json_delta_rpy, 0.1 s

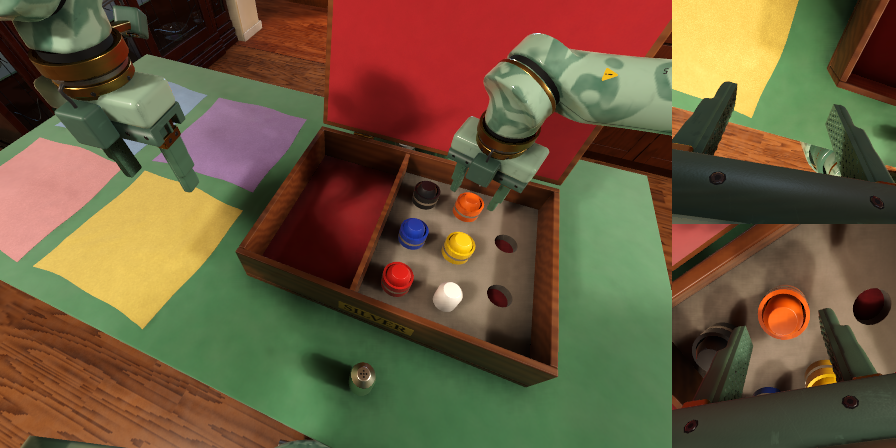R 548 -185 87, 13 -9 -99, -56 -83 0, 54. L 435 249 202, 1 1 -100, -20 -98 -1, 72. Base. Head 6 54. Camera 183 7 480, 58 6 -81, 10 -100 0

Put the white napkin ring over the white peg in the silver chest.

{"right": {"position": {"x": -3.9, "y": 0.3, "z": 18.8}, "rotation": {"roll": 0.0, "pitch": 0.5, "yaw": 1.1}}}
